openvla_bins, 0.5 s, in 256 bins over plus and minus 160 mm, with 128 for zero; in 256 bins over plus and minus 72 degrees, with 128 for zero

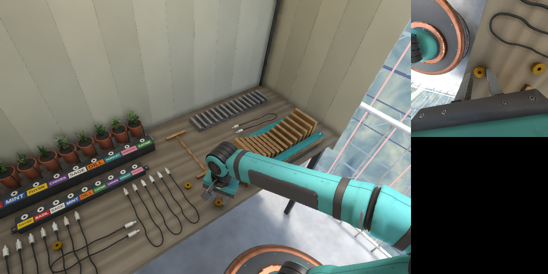R 49 223 865, -2 71 71, -92 -29 26, 31. Base. Camera 805, 3 -71 -70

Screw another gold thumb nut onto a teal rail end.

128 131 132 128 128 128 98 128 128 128
